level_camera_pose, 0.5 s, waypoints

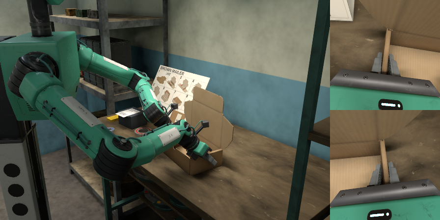R 178 633 1108, 64 74 21, 48 -18 -86, 19. L 65 635 1313, 57 76 30, 47 0 -89, 16. Base. Camera 669, -1 35 94, 100 1 0
R544658527564574521548482414019 L516659578557576530547500411016 B500500500

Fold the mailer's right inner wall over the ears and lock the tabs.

R545662527561575527548492413028 L516661579559575531546501411016
